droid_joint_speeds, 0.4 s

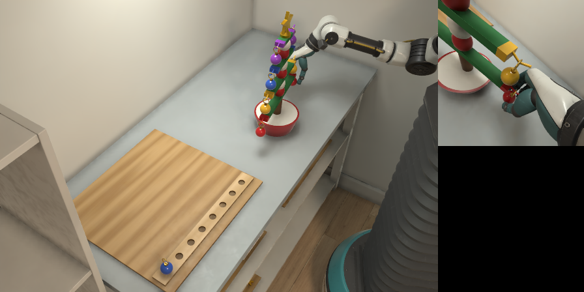R joints 14 31 90 41 -67 5, 515 -373 98, -2 23 -97, 100 -3 -2, 29, tips 15 23 125, 21 67 126, 4 68 125, -12 61 121, -28 63 110. Torso joints 392. Base. Camera 550 981 1074, 12 -70 -70, -99 -17 0

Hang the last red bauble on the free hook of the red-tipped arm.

[0.00, 0.00, 0.00, 0.00, 0.00, 0.00, 0.51, 0.000, -0.029, 0.001, 0.000, 0.034, 0.001, 0.000, 0.031, 0.000, 0.000, 0.042, 0.000, 0.000, 0.036, 0.000, 0.000, 0.000, 0.000, 0.000]
